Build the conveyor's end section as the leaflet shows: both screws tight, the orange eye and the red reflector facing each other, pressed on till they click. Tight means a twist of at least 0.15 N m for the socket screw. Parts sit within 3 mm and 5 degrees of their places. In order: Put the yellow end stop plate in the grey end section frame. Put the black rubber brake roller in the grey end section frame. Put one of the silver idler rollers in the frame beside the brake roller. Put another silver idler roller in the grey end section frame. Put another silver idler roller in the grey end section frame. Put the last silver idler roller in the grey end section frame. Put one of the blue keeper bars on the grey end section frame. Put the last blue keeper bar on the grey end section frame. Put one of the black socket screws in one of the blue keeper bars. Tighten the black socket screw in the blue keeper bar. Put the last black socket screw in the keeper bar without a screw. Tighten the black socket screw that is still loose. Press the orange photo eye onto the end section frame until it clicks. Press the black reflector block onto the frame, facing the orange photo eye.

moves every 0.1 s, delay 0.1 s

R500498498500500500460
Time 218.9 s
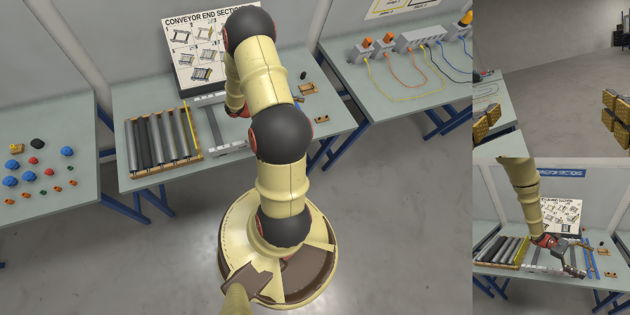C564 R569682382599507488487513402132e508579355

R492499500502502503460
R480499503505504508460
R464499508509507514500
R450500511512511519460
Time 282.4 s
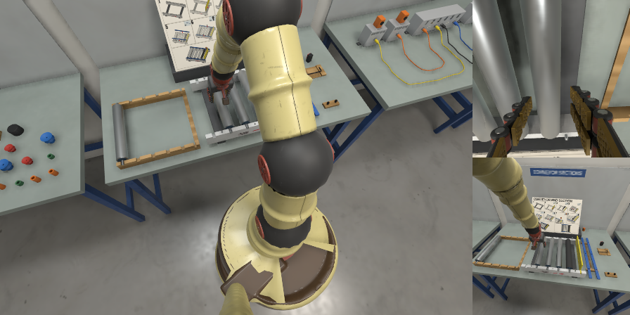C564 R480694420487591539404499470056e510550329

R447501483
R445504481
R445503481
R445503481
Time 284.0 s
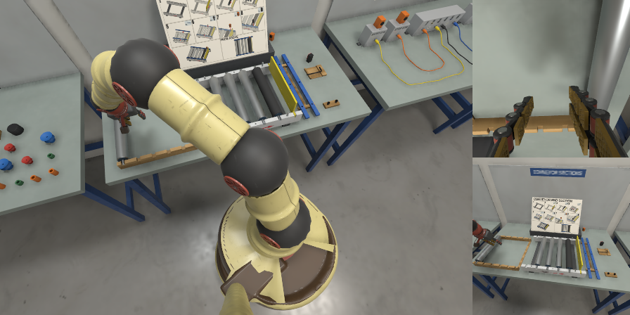C564 R390700392489591540404501471052e465570318

R460502486
R472501490
R484499494
R494498497
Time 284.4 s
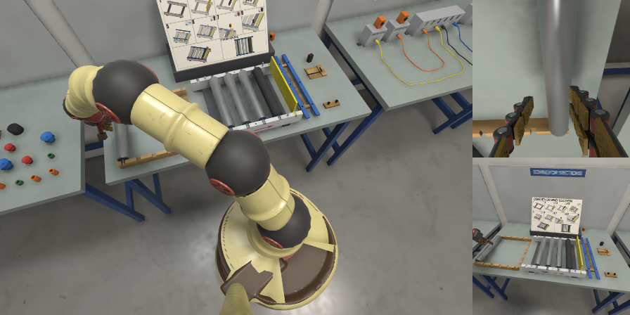C564 R373702387489591540404501471052e456578316

hold
hold
hold
hold
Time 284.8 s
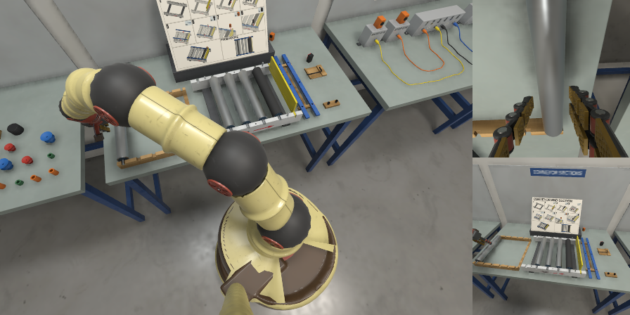C564 R371701386488591540404500471052e455578315

R502498501
R502498502
hold
hold
hold
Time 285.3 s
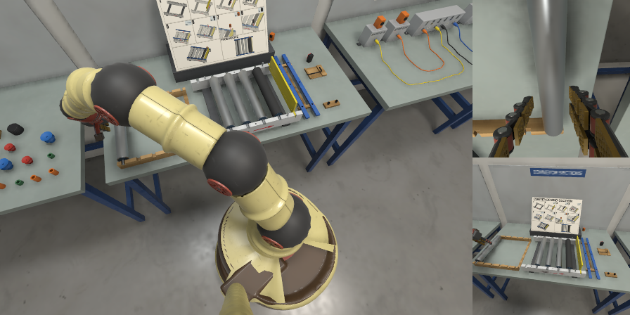C564 R371702387488591540404500471052e455579316

R502505499
R502514499
R502523500
R501524500
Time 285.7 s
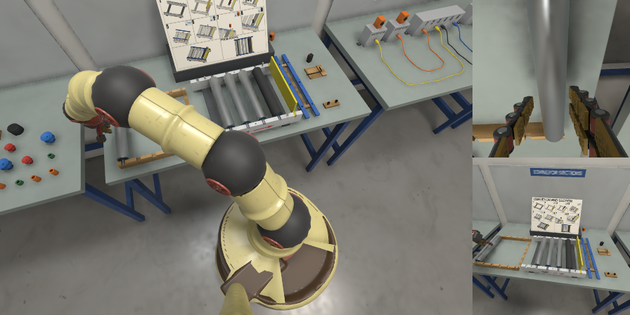C564 R371706387488591540404500471052e454580316

R501522500
R501515499
R502507499
hold
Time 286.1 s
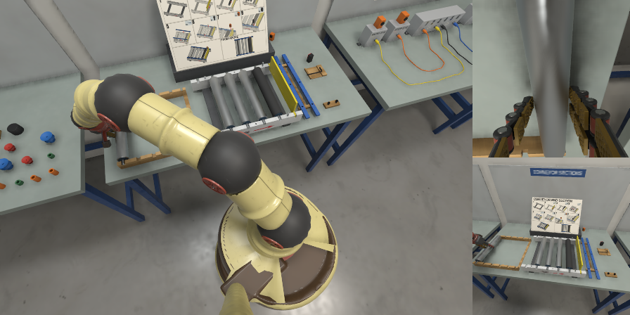C564 R371715386488591540404500471052e452586317

hold
R502498500500500500485
hold
hold
hold
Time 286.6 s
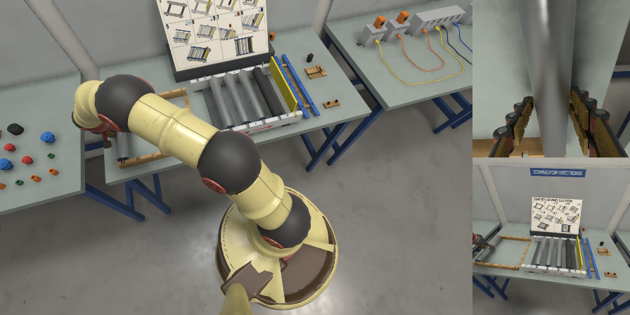C564 R371715387488591540404500471052e451587318

hold
hold
hold
hold
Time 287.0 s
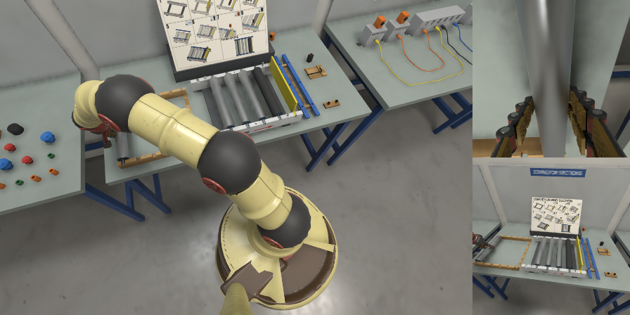C564 R371715387488591540404500471047e451587318

hold
hold
hold
hold
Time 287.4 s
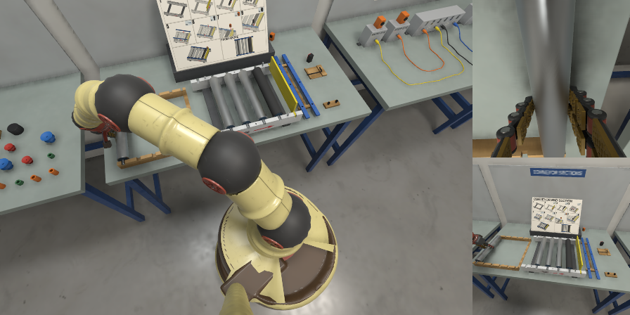C564 R371715387488591540404500471047e452587318

R502491500
R502482500
R501466500
R502454500
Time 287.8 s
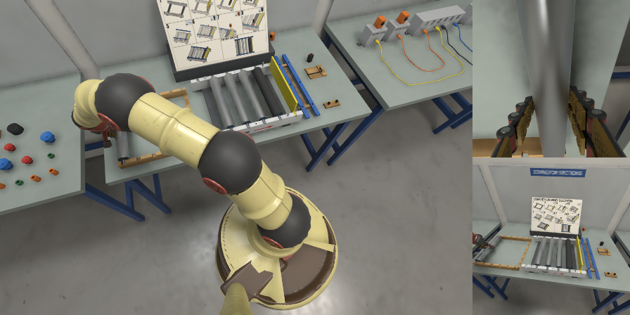C564 R372714386488591540404500471047e453585317

R507450501
R516457504
R530470510
R543484514
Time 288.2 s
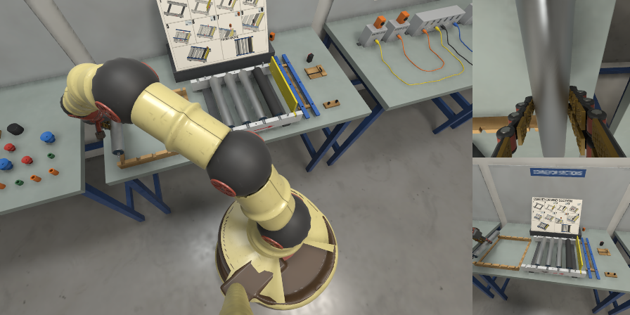C564 R374697387488591540404500471047e459574315

R552492516
R554494516
R554495515
R553496515
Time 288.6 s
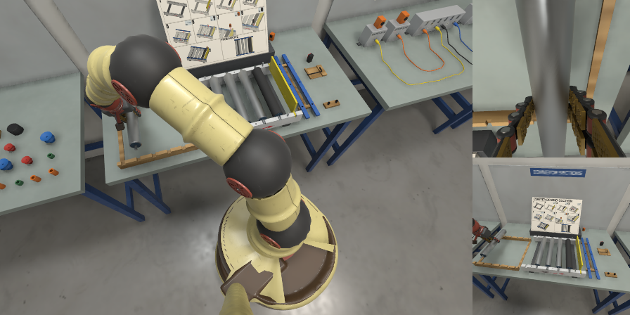C564 R394694393487591540404499470047e470566316

R553496515
R553496516
R553496516
R554496515
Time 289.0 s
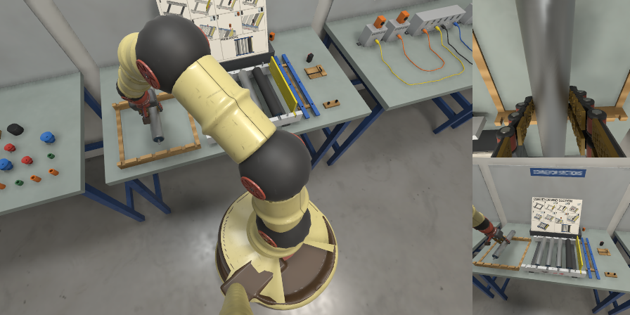C564 R416694400487591540404500470047e481560319

R554496515
R554496516
R553497516
R553497516
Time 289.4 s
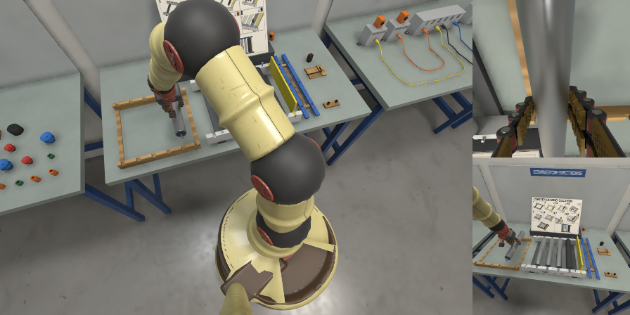C564 R438694407487591540404500470047e492556321

R552496515
R550497514
R541504511
R529511508
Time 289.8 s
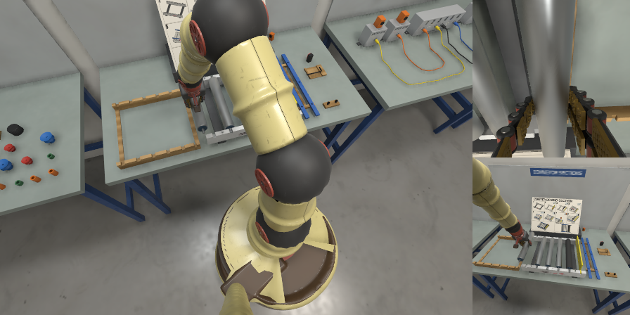C564 R459695413487591540404500470047e501553325

R515513503
R504509500500500500500
R500503497
hold
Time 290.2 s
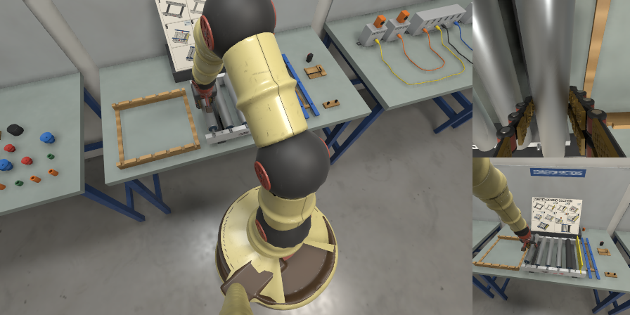C564 R467701416488591540404500471047e503555329

hold
R500496499
hold
R499501499
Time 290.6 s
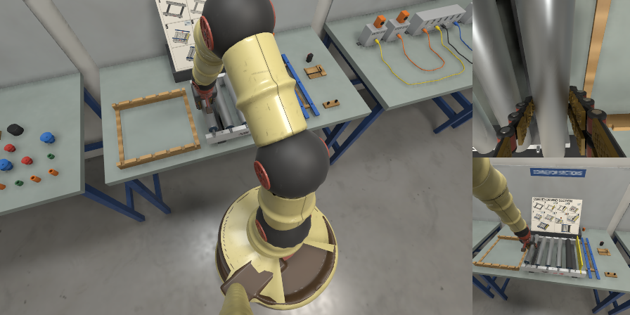C564 R467701416488591540404500471047e503555329

R499504499501500500500
R500506499
R500505499
R501505498
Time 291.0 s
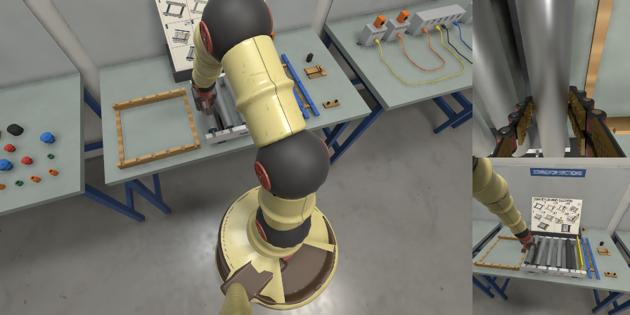C564 R466704416488591540404500471047e502558330

R501504498
R501501498
hold
hold
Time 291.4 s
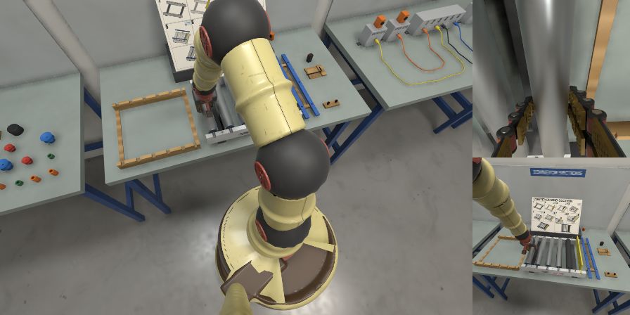C564 R466707416488591540404500471047e502560331

hold
R501498499500500500514
R501498499500500500509
hold
hold
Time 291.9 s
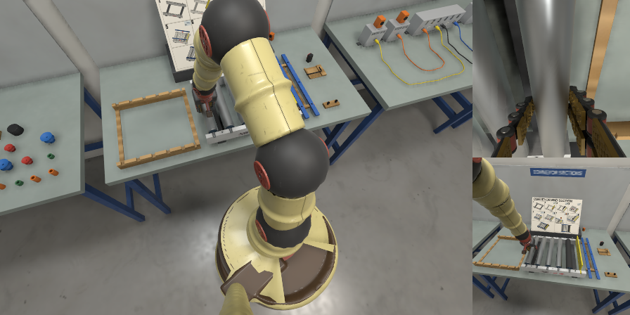C564 R466707416488591540404500471047e502560331

R501498499
hold
hold
hold
hold
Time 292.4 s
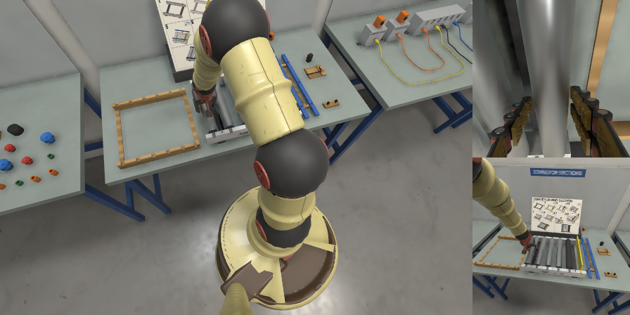C564 R466707416488591540404500471056e502560331

hold
R500498498
hold
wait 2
R500492499
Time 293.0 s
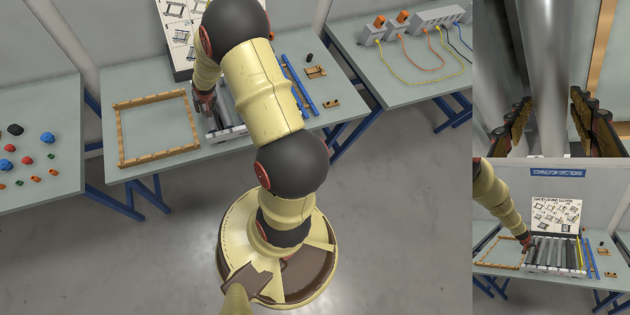C564 R466707416488591540404500471056e502560331

R500483499
R500469499
R500459498500500500484
R497453496
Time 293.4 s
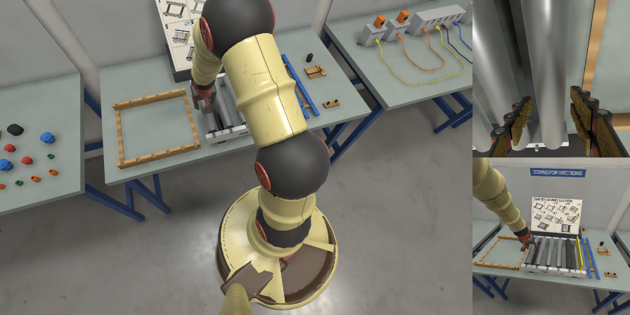C564 R466698416488591540404500471056e503555329

R493454494
R489461492497498498500
R486469490493496496500
R483479488489494494500
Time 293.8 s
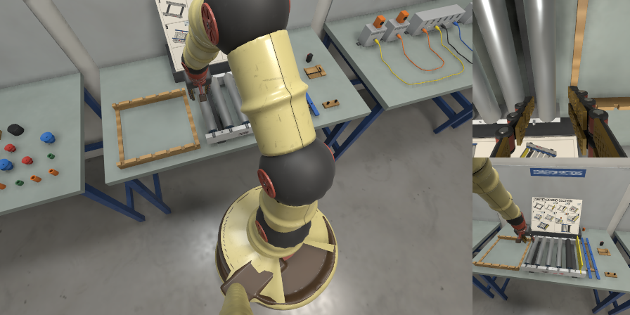C564 R462681413488592537405501469046e505546321

R481486487486492493500
R481492485484490493500
R482494485484490493500
R484495486486491494500
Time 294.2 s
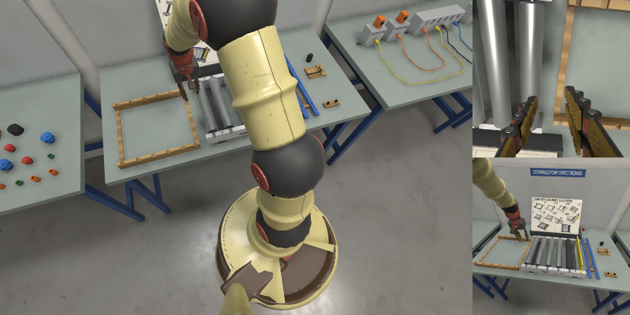C564 R454676407495598517410503457040e502545321

R487495489488493496500
R491496492491495498500
R496498494494497499500
R499498497497499499500
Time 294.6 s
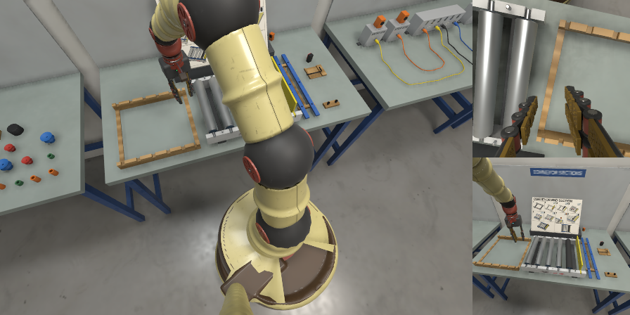C564 R449674403499600502414500448040e497548326

hold
hold
R501499500
hold
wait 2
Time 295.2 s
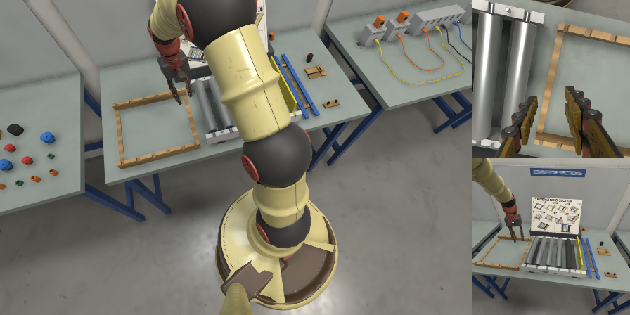C564 R449675403500600500415500448040e496549327

R501499500
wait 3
B500498500
B499493500
R502498500 B499486500
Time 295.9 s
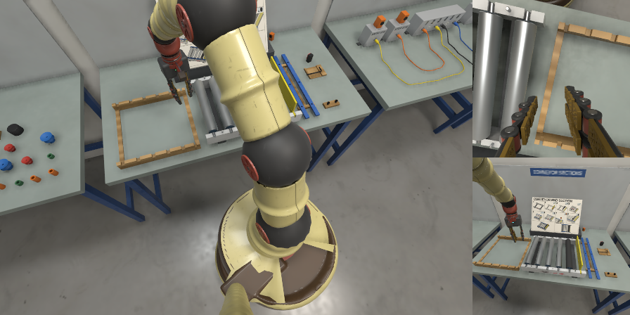C564 R449675403500600500415500448040e496549328

B498479500
B497471500
B497464500
B497458500
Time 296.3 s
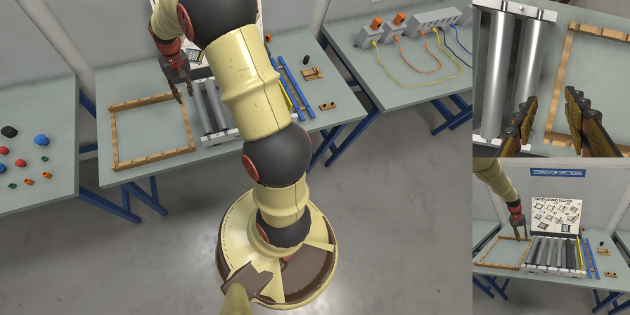C564 R450675404500600500414500448040e497549328

B496452499
B495446499
B495442500
B495438500
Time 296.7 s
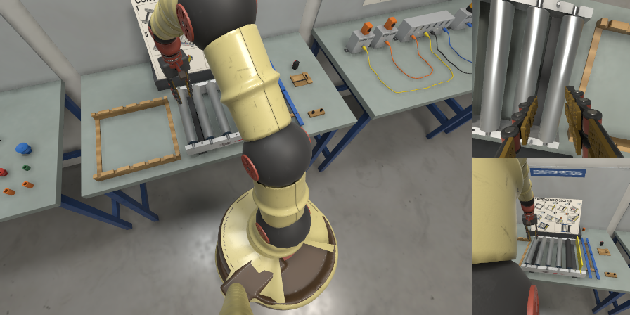C564 R450675404500600500415500448040e497549328

B494435500
B494433500
B494431499
B494430499
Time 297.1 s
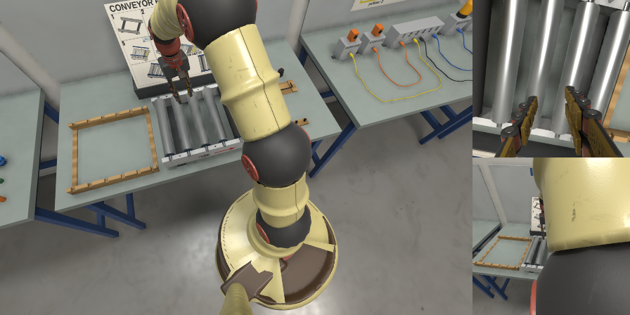C564 R449675403500600500415500448040e496549327

B494431500
B494432500
B494434499
B494437499
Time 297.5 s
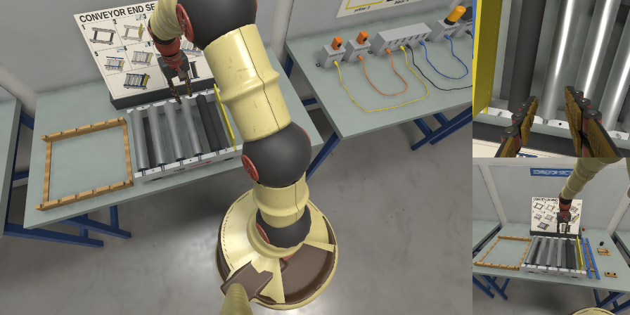C564 R449675403500600500415500448040e496549327

B495441500
B495446500
B495451500
B496456500
